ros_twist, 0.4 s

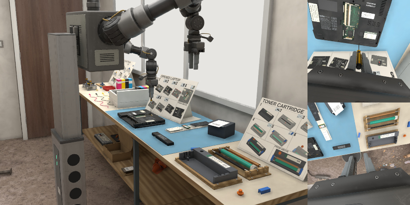R 449 -290 1242, 0 0 -100, 0 -100 0, 30. L 569 366 953, 0 0 -100, 13 99 0, 14. Base. Camera -498 -1609 1457, 47 85 -24, 88 -48 0

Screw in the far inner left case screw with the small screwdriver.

right_twist: {linear: {x: 0.000, y: 0.000, z: 0.000}, angular: {x: 0.00, y: 0.00, z: 0.00}}
right_gripper: {position: 0.030}
left_twist: {linear: {x: -0.002, y: 0.001, z: -0.005}, angular: {x: 0.00, y: 0.00, z: 0.07}}
left_gripper: {position: 0.000}
cmd_vel: {linear: {x: 0.000, y: 0.000}, angular: {z: 0.000}}
